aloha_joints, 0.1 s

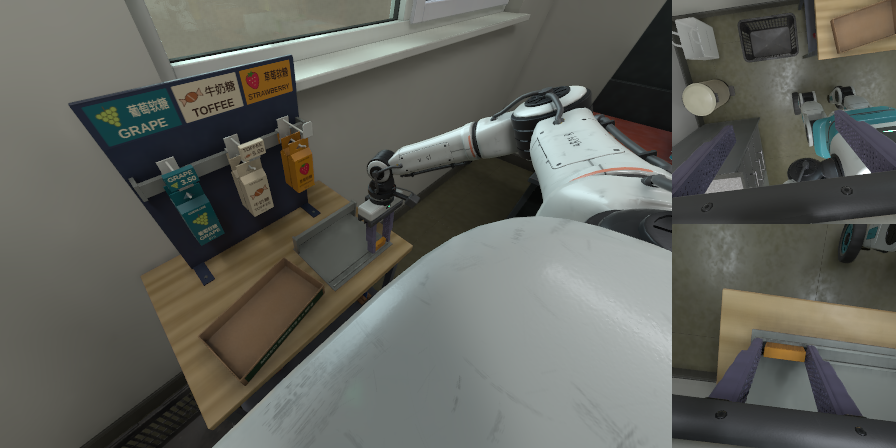R joints 83 70 -118 85 -87 62 -164, 388 -481 26, -11 0 -99, 3 100 0, 55. L joints 8 147 35 90 -24 115 -148, 257 270 626, 0 0 -100, 0 -100 0, 128. Torso joints 391. Base. Head -44 47. Camera 128 -55 620, 50 -47 -73, -69 -72 0
[0.144, 2.559, 0.606, 1.573, -0.416, 2.010, -2.586, 1.00, 1.453, 1.221, -2.056, 1.479, -1.525, 1.080, -2.866, 0.43, 0.391, 0.000, 0.000, 0.000, -0.760, 0.816]

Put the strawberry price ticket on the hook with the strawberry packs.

[0.144, 2.559, 0.606, 1.573, -0.416, 2.010, -2.586, 1.00, 1.454, 1.221, -2.056, 1.479, -1.525, 1.081, -2.866, 0.41, 0.391, 0.000, 0.000, 0.000, -0.760, 0.815]
